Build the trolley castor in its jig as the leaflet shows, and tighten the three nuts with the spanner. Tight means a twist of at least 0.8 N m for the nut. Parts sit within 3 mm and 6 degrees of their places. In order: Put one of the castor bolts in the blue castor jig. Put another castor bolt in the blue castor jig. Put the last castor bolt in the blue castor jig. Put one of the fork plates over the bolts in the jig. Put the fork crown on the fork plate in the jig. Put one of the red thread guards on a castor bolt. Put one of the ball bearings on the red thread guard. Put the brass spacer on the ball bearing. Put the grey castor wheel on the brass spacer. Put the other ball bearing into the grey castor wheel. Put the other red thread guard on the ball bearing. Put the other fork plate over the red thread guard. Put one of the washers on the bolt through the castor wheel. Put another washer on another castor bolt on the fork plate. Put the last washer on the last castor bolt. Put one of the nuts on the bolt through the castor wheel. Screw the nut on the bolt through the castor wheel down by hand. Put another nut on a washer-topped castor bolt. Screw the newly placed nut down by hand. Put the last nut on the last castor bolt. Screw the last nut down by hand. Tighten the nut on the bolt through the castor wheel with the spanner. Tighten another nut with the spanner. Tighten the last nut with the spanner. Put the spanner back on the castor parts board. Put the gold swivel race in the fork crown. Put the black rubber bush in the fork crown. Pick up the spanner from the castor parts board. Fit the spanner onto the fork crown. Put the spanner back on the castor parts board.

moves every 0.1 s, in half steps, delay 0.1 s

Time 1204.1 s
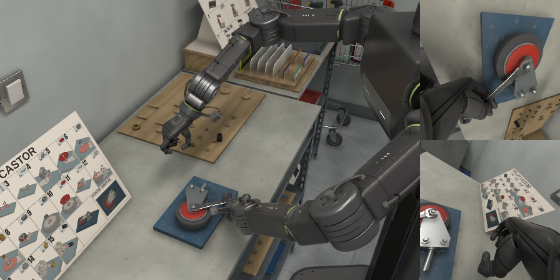C537 R475699497500600500412500452015t514520591i514559591m505536562r491534556l482533550e542634564 L510718472477500597497400499000t512452598i518460603m504466599r492463547l482465543e560647386

L505500482500512500500
L505500482
L505500485499506501500
hold
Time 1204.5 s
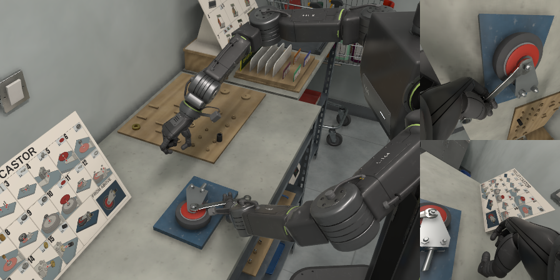C537 R475699497500600500412500452015t514520591i514559591m505536562r491534556l482533550e542634564 L511718471482500598497400499000t512452598i518460603m504466599r492463547l482465543e560647386

hold
hold
L505500485499506499500
L505500482499510499500
hold
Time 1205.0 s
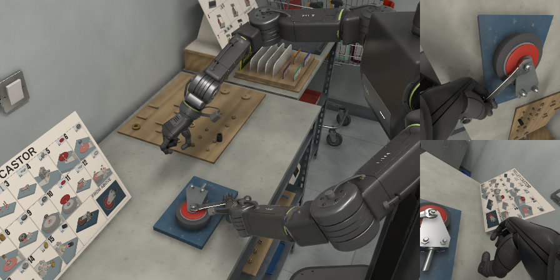C537 R475699497500600500412500452015t514520591i514559591m505536562r491534556l482533550e542634564 L511718471483500599497400500000t512452598i518460603m504466599r492463547l482465543e560646386

L505500485500504500500
L505500488
hold
hold
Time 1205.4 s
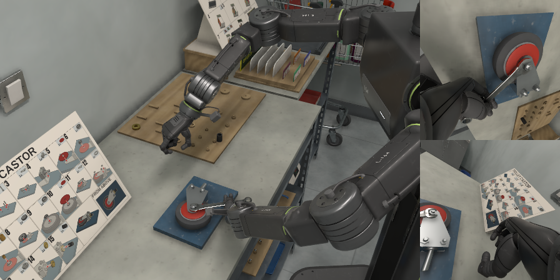C537 R475699497500600500412500452015t514520591i514559591m505536562r491534556l482533550e542634564 L511718470487500599497400500000t512452598i518460603m504466599r492463547l482465543e560646386

L505500485500506500500
L504500480500510500500t503491495
Li499507497
hold
L504500486
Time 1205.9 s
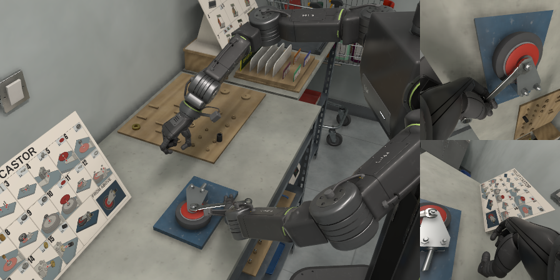C537 R475699497500600500412500452015t514520591i514559591m505536562r491534556l482533550e542634564 L512718469491500600497400500000t512452598i519459603m504466599r492463547l482465543e560647386

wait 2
L504500483500504500500
L506500479500508500500
L506500479499508501500
hold
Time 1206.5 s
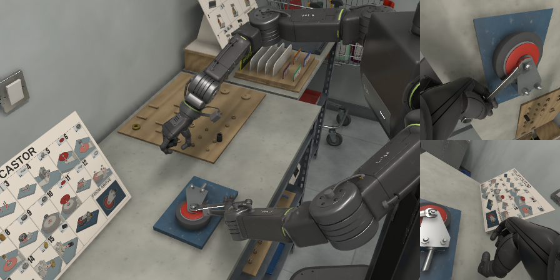C537 R475699497500600500412500452015t514520591i514559591m505536562r491534556l482533550e542634564 L512718469494500600496400499000t513452599i520459603m504465599r492463547l482465543e560647387

hold
hold
hold
L503498482500506500500
L503498479500510500500
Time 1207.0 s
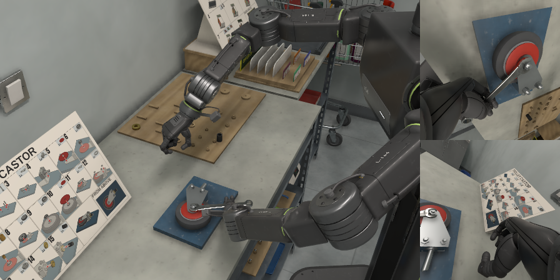C537 R475699497500600500412500452015t514520591i514559591m505536562r491534556l482533550e542634564 L512718468496500600497400500000t513452599i520459603m504465599r492463547l482465543e559646387

L503500479
hold
hold
hold
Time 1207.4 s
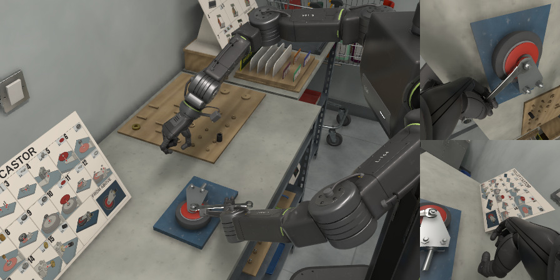C537 R475699497500600500412500452015t514520591i514559591m505536562r491534556l482533550e542634564 L512718468500500600497400500000t513452599i520459603m504465599r492463547l482465543e559647387

hold
L502500490499494499500
L502500496499488499500
L503498500500484500500
L501498504499482501500
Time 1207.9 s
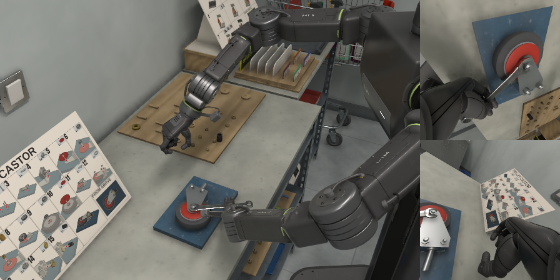C537 R475699497500600500412500452015t514520591i514559591m505536562r491534556l482533550e542634564 L512718468496500600496400500000t513452599i520459603m504465599r492463547l482465543e559647387

L501500507500482500500
L501500510500482500500
Lt502492495i497508496m500501500
hold
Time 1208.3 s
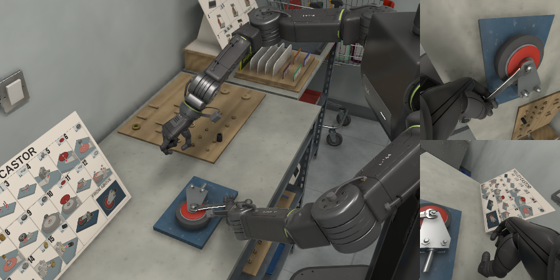C537 R475699496500600500412500452015t514520591i514559591m505536562r491534556l482533550e542634564 L511718469486500599496400499000t513452599i519459603m504466599r492463547l482465543e560647386

Lt503490495
L503498500500498500500
Li499508496
Lt504490494
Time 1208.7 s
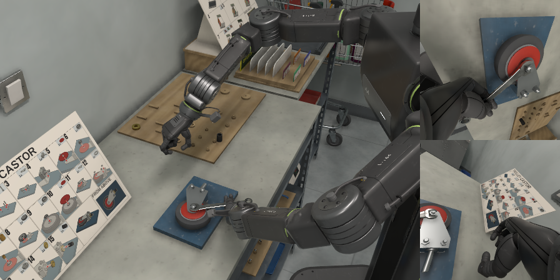C537 R475699496500600500412500452015t514520591i514559591m505536562r491534556l482533550e542634564 L511718470484500599496400499000t511452599i517460603m504466599r492463547l482465543e560647386

Lm500500501
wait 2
Lt502495497i500504498
L503498500t500499500i500500501m500499500
L503494500t500501500i500499500
L503492500t500502500i499499499m500498500
L503492500t500503500i499498499m500497501
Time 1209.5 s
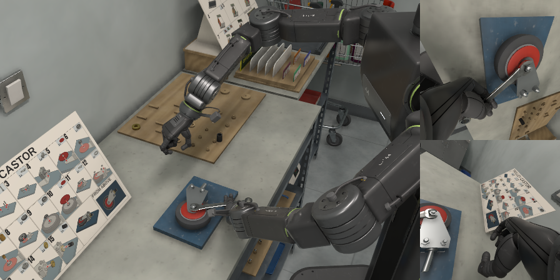C537 R475699497500600500412500452015t514520591i514559591m505536562r491534556l482533550e542634564 L511717470484500599496400499000t511453599i518459603m504466598r492463547l482465543e560646386

L501492499t500504501i499497500m500496501
L497492497499504499500t500515504i500487502m499486505r500502503l500502502
L493492493500508497500t501519506i501487503m500485507r500501504l500501502
L492494491t501521507i502488503m500483508r500502505l500502504
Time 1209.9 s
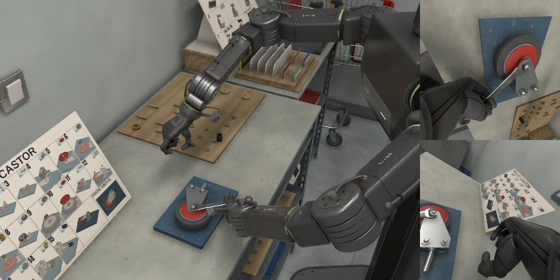C537 R475699497500600500412500452015t514520591i514559591m505536562r491534556l482533550e542634564 L511716470485500599496400500000t511453597i518457602m504465596r492464548l482466544e560645385

L491496490500504497500t501522507m501479509r500503507l500500503
Lt501523507m501475510r500502507l500500502
Li501489503m502471510r499500506l500500501
Lm503468511r499499505l501501503
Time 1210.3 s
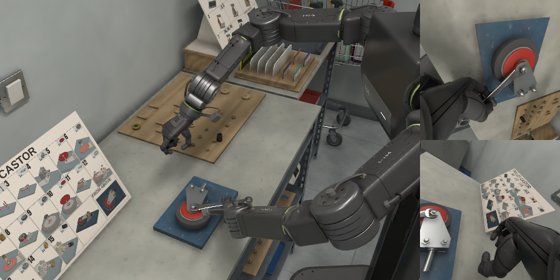C537 R475699497500600500412500452015t514520591i514559591m505536562r491534556l482533550e542634564 L510716468488500599494400500000t513454597i519455602m504461597r492467556l481466547e559645386

Li501488503m504466511
Li500493501m501493502r500500501
Lt500502501m499508498r500500497
L501500499t500497501i499500500m498513498
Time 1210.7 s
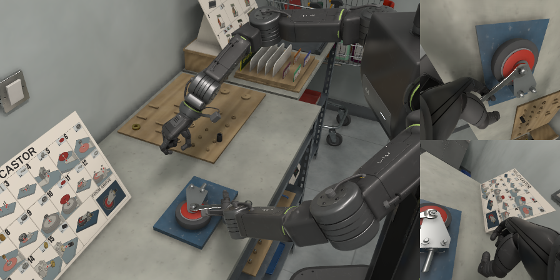C537 R475699496500600500412500452015t514520591i514559591m505536562r491534556l482533550e542634564 L510716468488500599494400500025t513475604i520441606m507433607r491466559l482467550e559645386

L500504494i500501500m499511499r500500497
L498506491500498500500m499507499
L495506488m500506500
L494506487t500496499i500503500m500502499r500500499
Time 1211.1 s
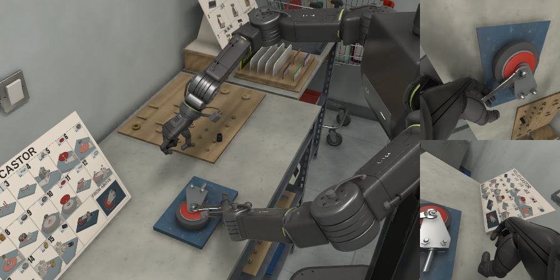C537 R475699497500600500412500452015t514520591i514559591m505536562r491534556l482533550e542634564 L509717467487500599494400500016t513472605i520442606m505446606r491467556l482467550e560646386

L495506486500498500500t500492497i499505499m500503498r500500497l500500498
L495506486500498497500l501500498
L495504486t500493498i500505499m500504498l501500498
L498502489i500503499r500500498l501500498
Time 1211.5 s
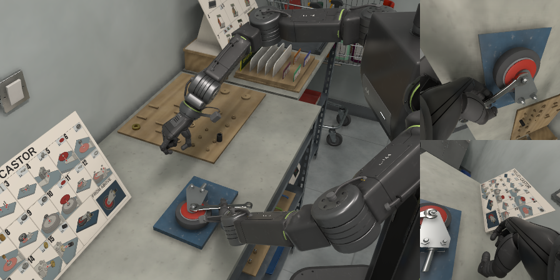C537 R475699497500600500412500452015t514520591i514559591m505536562r491534556l482533550e542634564 L508718465486500599493400499006t513465602i519446605m505447605r491467554l482467548e560647386

Lt500498500r500500498
Lr500500498l500500498
Lt501498499i500501500r500500498l500500498
Lr500500498
Lr500500498l500499498
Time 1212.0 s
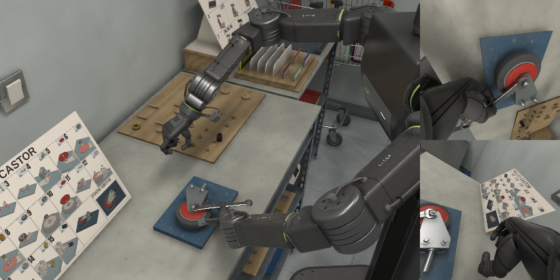C537 R475699496500600500412500452015t514520591i514559591m505536562r491534556l482533550e542634564 L507718464486500599493400499002t513463602i519449604m506448604r492467551l482467545e560647386

Lr500499498
hold
Lt500497499m499503499r500499499l500499499
L503500500r500499499
hold
Lr500499499
Lr500499499
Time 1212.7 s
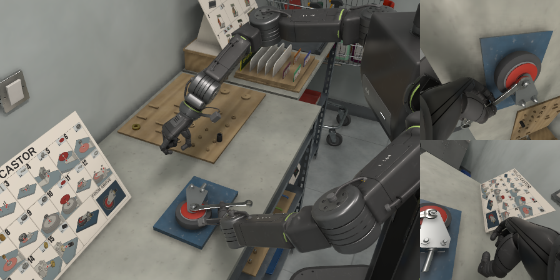C537 R475699496500600500412500452015t514520591i514559591m505536562r491534556l482533550e542634564 L507719464486500599493400499002t513463602i519449604m505448605r492465547l482465543e560647386

Li500501500
Lr500499499
hold
Lm500504499
hold
L503496503499496499500
L502492506496492496500t501496499
L508492506496492496500i500501500
L514492504497494497500
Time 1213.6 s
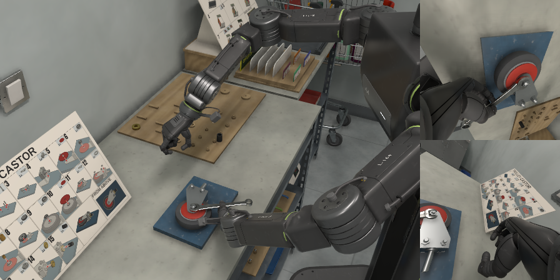C537 R475699496500600500412500452015t514520591i514559591m505536562r491534556l482533550e542634564 L507718464484501599492400500002t513463602i519449604m505449605r492464547l482465543e560646386

L520492501i500502500
L524490500i500502499m500504499
L531484499
L536476498t500496498
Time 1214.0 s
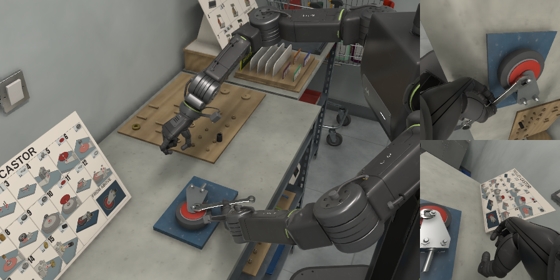C537 R475699496500600500412500452015t514520591i514559591m505536562r491534556l482533550e542634564 L510717464481503598491400501001t513463603i520449605m505449605r492464547l482465543e561644384

L530476498
L520484498
Lt500496499i499504499
hold
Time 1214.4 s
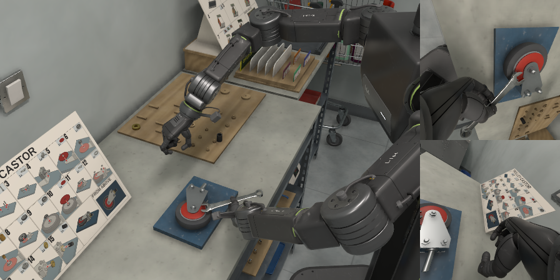C537 R476699496500600500412500452015t514520591i514559591m505536562r491534556l482533550e542634564 L515714464481503598491400501001t513463602i520448604m505450605r492464547l482465543e562641380

hold
L504498504
L512488519
L519478537
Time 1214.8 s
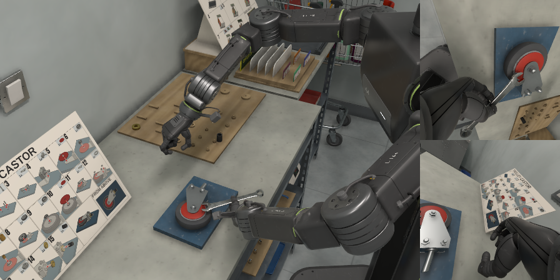C537 R475699496500600500412500452015t514520591i514559591m505536562r491534556l482533550e542634564 L515714464482503598490400501001t513463603i519449605m505450605r492464547l482465543e562641380

L522474555
L521474567
L521482575
L519486579
